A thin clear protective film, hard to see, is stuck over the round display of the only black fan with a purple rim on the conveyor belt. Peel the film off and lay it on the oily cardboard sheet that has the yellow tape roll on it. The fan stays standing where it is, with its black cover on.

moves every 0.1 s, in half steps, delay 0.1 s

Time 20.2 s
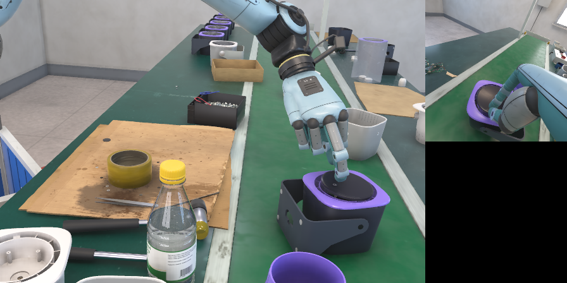C524 R557582419531595497510493401016t517546645i520557648m505602649r488549568l474549562e437488421

R500516497
R500516500
R500520500
R500524500i507468481m499500501
R500530500
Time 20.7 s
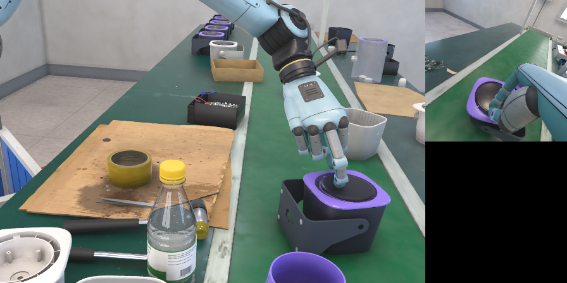C524 R557585419531595500510497401016t517546644i520557648m505602648r488549568l474549562e437488421

R500534500m498500502
Rm498500503
hold
R499534502m497501504
hold
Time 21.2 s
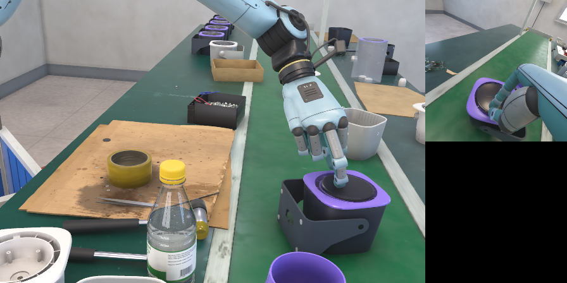C524 R557585419532595499510495401015t517546644i520557648m505602649r488549568l474549562e437488421

hold
R500524500
R500514500
R500502500
R500492500507502500500
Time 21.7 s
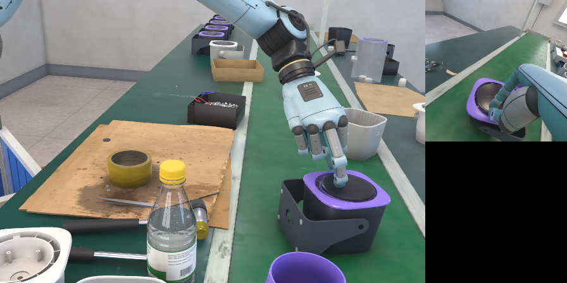C524 R557584419531595497510494401015t517546644i520557648m505602650r488549568l474549562e438488421

R498486499504512495500
R497484500502522491500i506469482m500501498
R497490500500520490500m502503496
R499498502m503504496
R500506500m501500499
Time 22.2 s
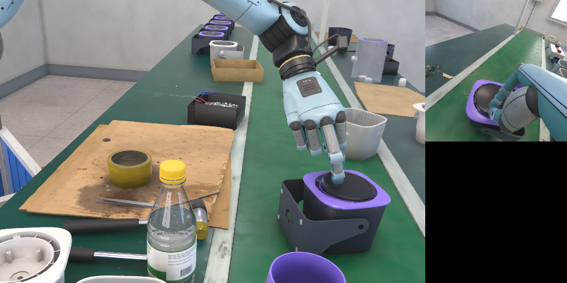C524 R557582419534594496502495400015t517547644i521557648m504603649r488549568l474549562e438488422

R500510500500502500500
R500508500m499497501
hold
hold
hold
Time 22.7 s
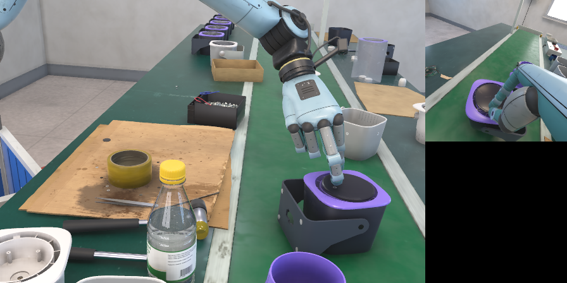C524 R557584419535594495499495400015t517547644i521557648m505602649r488549568l474549562e439489422

R501496506492514497500
R502496511486524495500
R502498514479524494500
R500502513478516493500
R500504507
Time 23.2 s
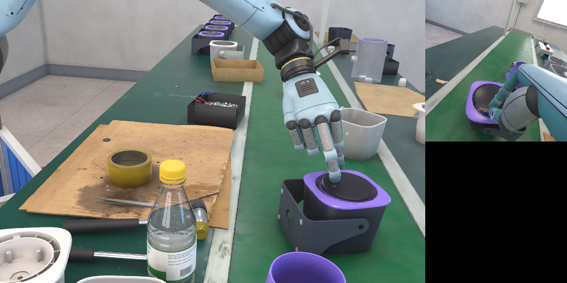C524 R557583420536592486490489401015t517547644i521557648m505602649r488549568l474549562e442491425

R499504504490502497500
R499502502
hold
hold
hold
